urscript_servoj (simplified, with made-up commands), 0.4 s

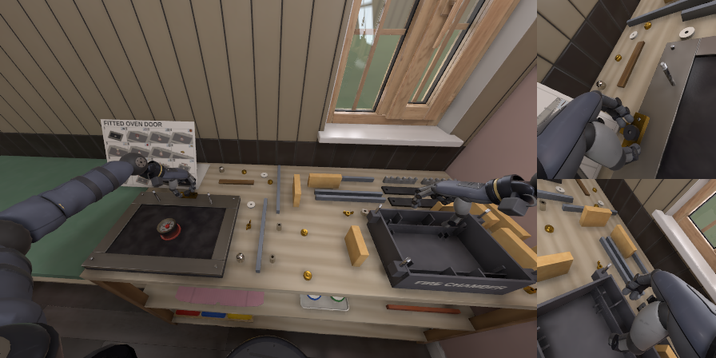R joints 53 81 -49 101 97 -61 -20, 508 -401 185, 0 0 -100, 82 57 0, 63, tips 15 8 124, 23 86 126, 6 86 125, -10 40 66, -21 39 60. L joints 59 64 -66 73 99 -50 -36, 595 427 60, 0 1 -100, -83 56 1, 34, tips 15 -23 124, 24 -71 125, 7 -71 125, -10 -41 66, -22 -39 59. Torso joints 660. Base. Head 8 42. Camera 132 12 598, 73 11 -67, 14 -99 0
right: servoj([0.9316, 1.4111, -0.8531, 1.7618, 1.6974, -1.0610, -0.3437])
right: rq_move(88)
right: set_thumb([0.015, 0.008, 0.124])
right: set_index([0.023, 0.086, 0.126])
right: set_middle([0.006, 0.086, 0.125])
right: set_ring([-0.010, 0.040, 0.066])
right: set_little([-0.021, 0.039, 0.060])
left: servoj([1.0229, 1.1213, -1.1527, 1.2808, 1.7261, -0.8720, -0.6237])
left: rq_move(166)
left: set_thumb([0.015, -0.023, 0.124])
left: set_index([0.024, -0.071, 0.125])
left: set_middle([0.007, -0.071, 0.125])
left: set_ring([-0.010, -0.041, 0.066])
left: set_little([-0.022, -0.039, 0.059])
set_torso([0.660])
set_base([0.000, 0.000, 0.0000])
set_head([0.1440, 0.7350])

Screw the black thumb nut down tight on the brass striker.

right: servoj([0.9316, 1.4105, -0.8531, 1.7607, 1.6973, -1.0612, -0.3443])
right: rq_move(87)
right: set_thumb([0.015, 0.007, 0.124])
left: servoj([1.0298, 1.1799, -1.2348, 1.5237, 1.1316, -0.7806, 0.4084])
left: set_thumb([0.015, -0.022, 0.124])
left: set_index([0.024, -0.072, 0.126])
left: set_middle([0.007, -0.071, 0.126])
left: set_little([-0.021, -0.040, 0.059])
set_base([0.000, 0.000, 0.0001])
